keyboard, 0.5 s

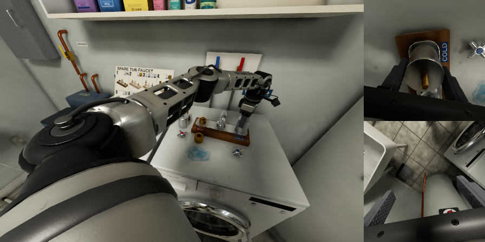R 439 55 -155, 0 100 0, -58 0 82, 110. L 307 373 474, -1 100 0, -65 -1 -76, 57. Base. Head 55 38. Camera 475, 0 61 79, 100 0 0

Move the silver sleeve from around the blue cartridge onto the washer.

L> r35 x10
